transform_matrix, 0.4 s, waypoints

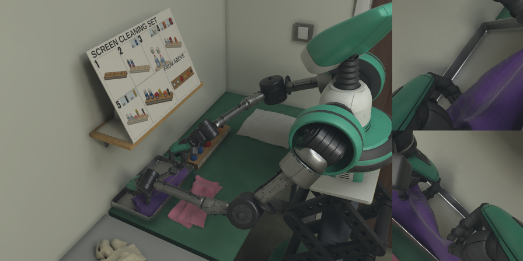R 549 178 98, 9 3 -100, 98 18 10, 0, tips 14 38 126, 24 52 126, 5 53 126, -10 42 56, -22 42 51. L 626 312 22, 8 -5 -100, -88 47 -10, 45, tips 15 -17 124, 24 -76 125, 6 -77 126, -10 -41 66, -21 -39 59. Base. Camera -90 1070 1029, 43 -70 -57, -87 -49 -5
right matrix: -0.183 0.979 0.093 0.549 0.983 0.181 0.025 0.178 0.008 0.096 -0.995 0.098; gripper: 0.000; thumb: 0.014 0.038 0.126; index: 0.024 0.052 0.126; middle: 0.005 0.053 0.126; ring: -0.010 0.042 0.056; little: -0.022 0.042 0.051
left matrix: -0.475 -0.876 0.083 0.626 -0.880 0.472 -0.048 0.312 0.003 -0.096 -0.995 0.022; gripper: 0.045; thumb: 0.015 -0.017 0.124; index: 0.024 -0.076 0.125; middle: 0.006 -0.077 0.126; ring: -0.010 -0.041 0.066; little: -0.021 -0.039 0.059
base: 0.000 0.000 0.000

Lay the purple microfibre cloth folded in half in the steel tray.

right matrix: -0.184 0.979 0.089 0.551 0.983 0.183 0.024 0.178 0.008 0.092 -0.996 0.081; thumb: 0.017 0.065 0.115; index: 0.021 0.039 0.121; middle: 0.005 0.040 0.120; ring: -0.010 0.041 0.057; little: -0.021 0.042 0.051
left matrix: -0.474 -0.876 0.083 0.626 -0.880 0.472 -0.050 0.312 0.005 -0.097 -0.995 0.019; gripper: 0.047; thumb: 0.015 -0.015 0.125; middle: 0.006 -0.076 0.126
